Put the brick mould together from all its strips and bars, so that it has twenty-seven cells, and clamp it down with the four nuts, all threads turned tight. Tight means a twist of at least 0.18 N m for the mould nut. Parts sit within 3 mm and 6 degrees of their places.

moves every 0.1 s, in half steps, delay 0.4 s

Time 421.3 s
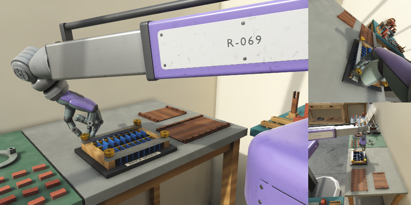C516 R450569423500600500590500543017t524533620i523562623m506568623r492528564l483531557e449516397

Rm500498500
R503498500500492500500i500497500l500501504
R503500500500454500500t500503500i500501501m500499500l500501501
R502500497499412502500t501508498i499498500m500497499r500499497l501500498
R504498498499390502500t500500501i500499500m500499500r499500500l500500501
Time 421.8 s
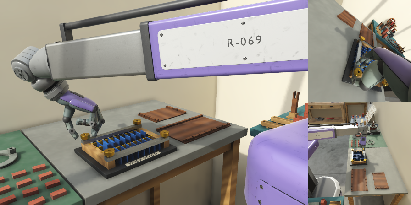C516 R450570423500600500590500543033t516524622i524573623m506572623r492531577l482532569e449516397

R504496498502384501500i500498500
R504498498502384501500t499496501m500501501
R505498496502382501500t499499500i500499500m500499500
R504498498500382503500i500496500m500496500
R504498498500392503500t500501500i500494500m500495500
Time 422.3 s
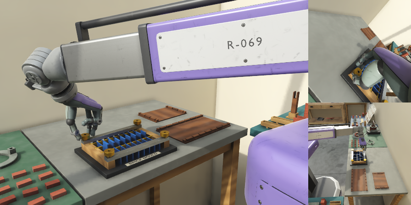C516 R450570423500600499549501587028t516527622i524571623m506569622r491531577l482532570e460516388

R503496500502430504500i500494500m500496500
R502496501502472504500t500503500i500498500m500499500l501501500
Rt501508498i499497499m500498499r500500498l501500499
Rt501513496i499495498m500495498r501499496l502499496
Rt501515495i499493498m500494497l502499496
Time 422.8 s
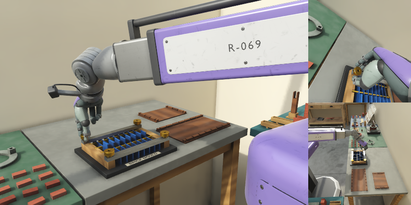C516 R450570422501600499455501589026t515525622i524566623m506566623r491531579l481532571e486515386

R503498500500508500500t501513496m500494498r500499496l502499496
R503498500500546500500i499493499m500494498r500499496l502499496
R502498501498588499500r500499496l501499496
R502498501500612500500r500499496l501499496
R502496501500610500500t505512496r500499496l501500497
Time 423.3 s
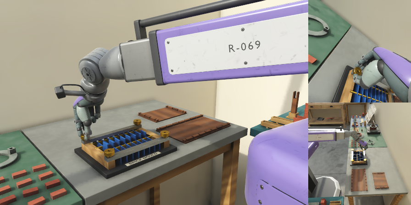C516 R450570422500600500450500587018t515530621i523563622m506564622r492530575l483531567e489516387

R500496500501572498500t508512496r500499496l501500497
R500496500501528498500
Rt509513496r500499496l500501498
R502498501
Rt505513496r500500496l500501499
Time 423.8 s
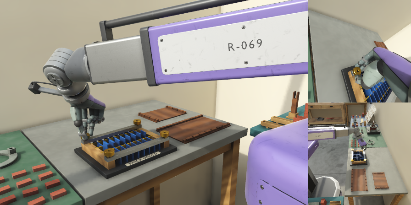C516 R451570423499600499518501598017t509531621i524563623m507563622r492529571l484530561e472516384

hold
R502498501500502500500t505520492i498489497m499491496
Rt506526489i498486496m499488495r500501498
Rr500501497
Rt506528488i497485496m500487495
R502498501500526500500
R500498503500568500500
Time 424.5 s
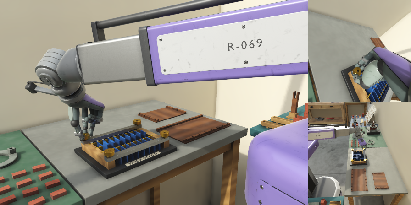C516 R450570423500600500530500595017t515531621i524563623m506563622r492528566l483531557e468516384

R500498503500602500500
R500498503500612500500t510525489i497488496m499489495
R500498503498592499500t514521492i498492497m499491496l501500500
R500498503498548499500t517517494i499494498m499492497
Rt519517494i499493498m499490496
Rt518522492i498490498m500488495l500500501
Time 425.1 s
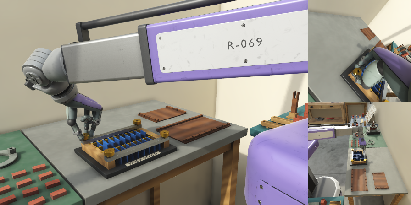C516 R450570423499600500566500575015t509531621i524560622m507562622r492529565l483531557e458516389

Rt507523490i498490497m500486494
Rt498509497i499496499m500493498r500500499
Rt492493502i501502500m500501500r500500501l501500500
Rt492493502i501503500r500500501
Rt492494501m500501500r500500499
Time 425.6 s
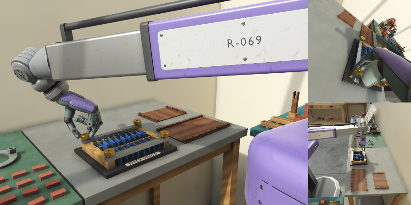C516 R450570423500600500590500543013t523534621i524560622m505564623r492529564l483531556e449516397

R502498497t496497500i500502500m500501500r500500499
Rt497498500i500502501
R503498500500476500500t498495500i500505501m499504500
R503498500500434500500t499496500i500504500m499504499
R504498498500402500500m500503500r500500502l500500502
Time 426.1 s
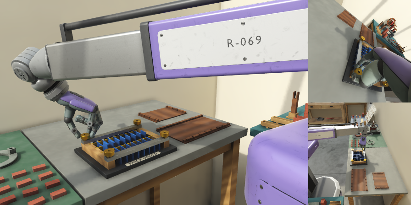C516 R450570423500600500590500543019t519530622i524561622m506566623r493529565l483531557e449516397

R504498498500392500500i500503500r499499505l499500505
R503498500500390503500t499500500m501500500r499501509l499501510
R503496500500390503500i500503501l499501507
R504496498500388503500r499502506l500500503
R504496498500390503500i499501500l500501502
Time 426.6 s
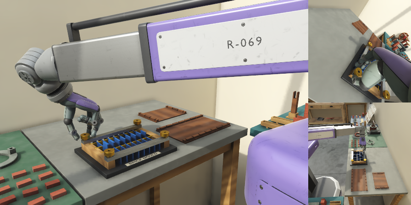C516 R450570423500600499567500574028t516525621i524566623m505571623r493529565l483531557e457516390

R503498500500392503500t500500501r500501504l500501506
R503498500500394503500
R503498502500396503500l500501502
R503496502500396503500l500500501
R503496502499394504500l500500501
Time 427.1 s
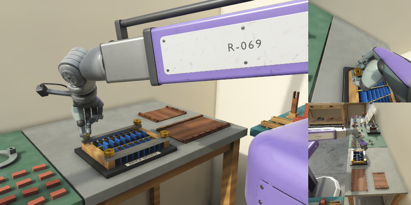C516 R450570423501600499476502597030t515525621i524570623m506570623r491530575l482531565e482515385

R502496501499392504500
R502496501499390504500
R502496501498388503500
R502498501497390500500
R502498501497390500500
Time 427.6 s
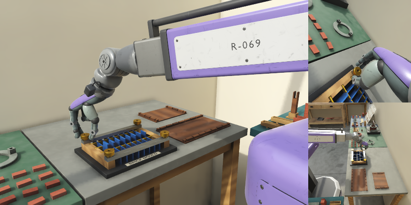C516 R450570423502600500407502538030t515525622i523570623m506570623r492531578l482532570e496515400

R502496501497390500500t500504500i500497500m500497500
R502496501497388500500t500506500i500495500m500495500
R502496501497406500500i500494500
R502496501497446500500t500505500i500495500m500495500
Rt500504499i500498500m500499500
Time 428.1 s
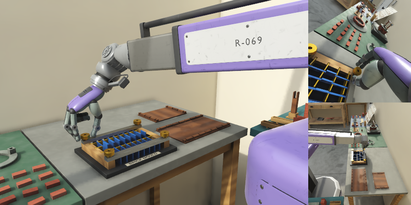C516 R450570422501600501412501452030t515525622i523570623m506570623r492531578l482532570e489516423

Rt500509497i499495499m500497499r500499497l501500498
R503498500t501514494i499492498m500495497r500499496l502499496
R503498500500516500500t501512495r500499496
R503498500501556498500t501509497i499494499m500497499r500499496l502499496
R503496500500590500500m500499500r500499496l501499496
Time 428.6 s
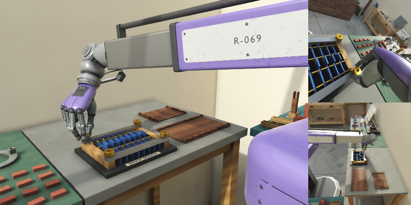C516 R450570423500600500467500406020t516530623i524565623m506565623r492531578l482532570e474517433

R504496498500606500500r500499496l501499496
R502496497502608501500t505511496i499493498m500496498r500499496l501499496
R504496498502608501500t508512496i499493498m500495498r500499496l501500497
R504496498502608501500t509514496i499492498r500499496
R501498498502610501500t506514496i498491498r500499496l500500498
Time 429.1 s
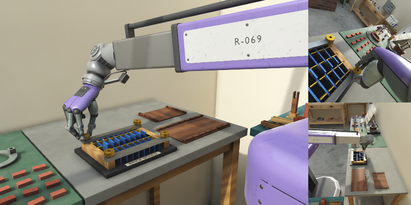C516 R450570423501600500436500423018t513531621i524565623m506564622r492530573l484531564e482516429

R502498497502610501500m500495499r500500496l500500498
R501496496502608501500t508514496i498491498
R501496496503604500500t512513496i498489498m500497499r500500497l500501499
R499496494503604500500
R498498496503604500500
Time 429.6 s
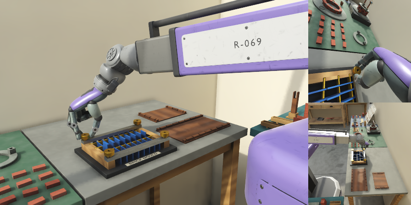C516 R450570423501600499400501499017t512532621i524564623m506563622r492528569l484530560e496516408

R498498499503606500500i498492498m499495498r499501498
R500498500504610498500t509513496m499496499
R503496502504610498500t505512496i499495499m500495498r500501498
R506496502501600498500t500510497m500493498
R504496501501560498500t498510497m500494498
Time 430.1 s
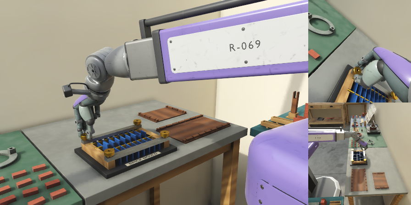C516 R451570423500600498440502580017t511532622i524564623m507564622r492528565l483531557e489515388

R504498501501524498500t500512496
R504498501
Rt501511496i499497499m500496498
Rt501514495i498495499m500495498
Rt502523491i498491497m500491496l501500502
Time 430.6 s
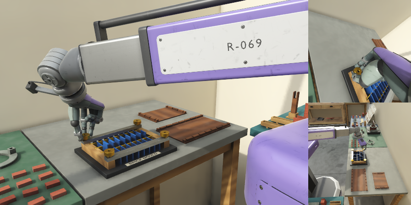C516 R450570423499600500528500596017t518531622i524562623m506565623r492529564l483531557e469516384

Rt503529487i498488496m499488495l501500501
R504498501499502502500i498487496m499487495
R504498501499512502500t503530486i497486496
R503498502500550500500
R502498504498588499500
R502498504498610499500
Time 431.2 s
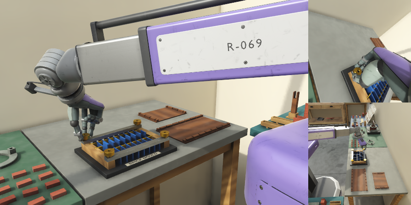C516 R450570422500600500530500595016t517531622i524561622m505563622r492529564l483531557e468516384

R505498504498606499500t509527488i497488497
R504496501498566499500t512526489i498490497m501488495
R504498498498526499500t506523491i499493498
R505498496t505519493i499497499m500491496
Rt504514495i499499499m499493497
